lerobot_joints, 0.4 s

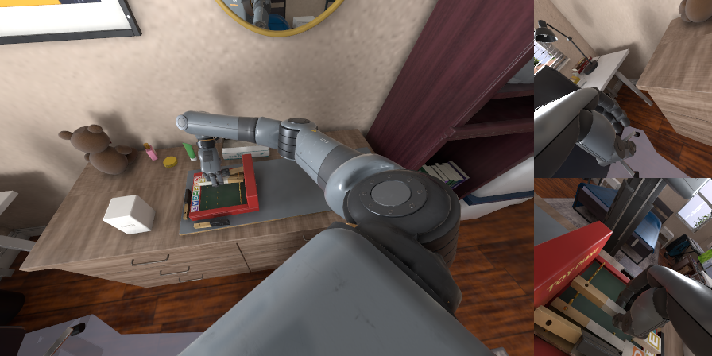R joints 62 36 -59 63 103 -102 -114, 566 -182 91, 0 1 -100, -88 47 0, 8, tips 17 35 123, 25 59 125, 6 59 124, -14 43 56. L joints -36 71 16 127 40 -58 56, 439 454 175, 1 -1 -100, -90 -43 -1, 23, tips 17 -27 124, 25 -67 125, 6 -67 125, -14 -68 121. Torso joints 700. Base. Head -38 52. Camera 110 -81 649, 49 -36 -79, -61 -79 -2
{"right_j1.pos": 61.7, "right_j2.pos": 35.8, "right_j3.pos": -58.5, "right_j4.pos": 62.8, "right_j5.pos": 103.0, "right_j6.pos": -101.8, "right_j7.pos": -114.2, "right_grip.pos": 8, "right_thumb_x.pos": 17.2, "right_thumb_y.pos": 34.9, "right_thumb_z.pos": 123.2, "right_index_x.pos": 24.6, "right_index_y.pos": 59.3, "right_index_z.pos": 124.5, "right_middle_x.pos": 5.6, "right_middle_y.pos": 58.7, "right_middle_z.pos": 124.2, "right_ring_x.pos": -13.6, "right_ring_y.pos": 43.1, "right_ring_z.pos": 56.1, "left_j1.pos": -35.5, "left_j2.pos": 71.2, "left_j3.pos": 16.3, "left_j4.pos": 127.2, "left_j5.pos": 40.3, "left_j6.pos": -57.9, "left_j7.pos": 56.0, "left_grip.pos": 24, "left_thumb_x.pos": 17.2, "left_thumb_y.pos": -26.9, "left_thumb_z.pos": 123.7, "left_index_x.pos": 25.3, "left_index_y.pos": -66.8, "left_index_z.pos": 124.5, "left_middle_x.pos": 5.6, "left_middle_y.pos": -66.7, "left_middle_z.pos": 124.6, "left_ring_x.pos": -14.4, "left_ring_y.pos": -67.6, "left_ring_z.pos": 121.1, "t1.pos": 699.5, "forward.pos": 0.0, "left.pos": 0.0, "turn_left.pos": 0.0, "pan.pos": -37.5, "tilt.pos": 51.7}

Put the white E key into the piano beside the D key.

{"right_j1.pos": 61.7, "right_j2.pos": 35.9, "right_j3.pos": -58.5, "right_j4.pos": 62.7, "right_j5.pos": 103.0, "right_j6.pos": -101.9, "right_j7.pos": -114.3, "right_grip.pos": 0, "right_thumb_x.pos": 19.9, "right_thumb_y.pos": 55.2, "right_thumb_z.pos": 115.9, "right_index_x.pos": 23.7, "right_index_y.pos": 47.7, "right_index_z.pos": 120.4, "right_middle_x.pos": 5.6, "right_middle_y.pos": 48.4, "right_middle_z.pos": 119.4, "right_ring_x.pos": -13.4, "right_ring_y.pos": 42.6, "right_ring_z.pos": 56.5, "left_j1.pos": -35.3, "left_j2.pos": 71.3, "left_j3.pos": 16.1, "left_j4.pos": 127.2, "left_j5.pos": 40.3, "left_j6.pos": -57.9, "left_j7.pos": 56.1, "left_grip.pos": 24, "left_thumb_x.pos": 17.2, "left_thumb_y.pos": -26.6, "left_thumb_z.pos": 123.7, "left_index_x.pos": 25.4, "left_index_y.pos": -66.5, "left_index_z.pos": 124.9, "left_middle_x.pos": 5.6, "left_middle_y.pos": -66.8, "left_middle_z.pos": 124.7, "left_ring_x.pos": -14.9, "left_ring_y.pos": -68.0, "left_ring_z.pos": 121.2, "t1.pos": 699.5, "forward.pos": -0.1, "left.pos": 0.2, "turn_left.pos": 0.0, "pan.pos": -37.5, "tilt.pos": 51.7}
